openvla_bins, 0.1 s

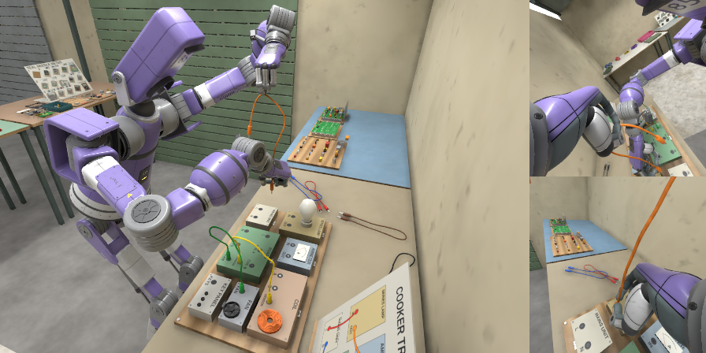R 25 23 964, -14 60 79, 94 -17 29, 1, tips 17 34 106, 19 56 108, 7 44 74, -10 40 66. L -1 -223 830, -2 93 37, 26 -35 90, 0, tips 17 -40 107, 19 -53 108, 6 -45 63, -10 -43 56. Base. Camera 694, 1 -86 -50

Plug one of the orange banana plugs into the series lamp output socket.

128 128 128 128 128 128 0 128 128 128 128 127 128 128 128 128 128 128 128 128 128 128 128 128 128 0 128 128 128 128 128 128 128 128 128 128 128 128 128 128 128
